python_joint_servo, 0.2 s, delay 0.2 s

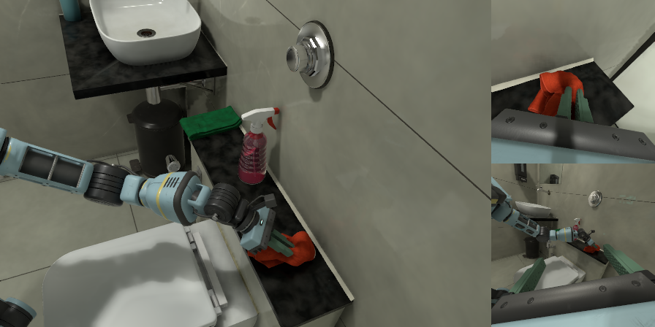R joints 72 23 -6 115 -78 77 -57, 501 -103 939, 8 99 -7, 91 -4 40, 110. L joints 83 29 -13 62 -155 48 6, 800 463 710, 82 11 -56, 13 -99 -1, 8. Torso joints 226. Camera 850 -86 1506, -23 68 -69, 93 37 7
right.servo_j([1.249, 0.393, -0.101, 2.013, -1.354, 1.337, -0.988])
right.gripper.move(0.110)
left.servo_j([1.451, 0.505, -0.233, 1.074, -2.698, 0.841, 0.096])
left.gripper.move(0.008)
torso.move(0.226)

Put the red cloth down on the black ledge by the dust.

right.servo_j([1.249, 0.393, -0.100, 2.012, -1.353, 1.337, -0.989])
left.servo_j([1.554, 0.423, -0.276, 0.840, -2.710, 0.716, 0.046])
left.gripper.move(0.004)
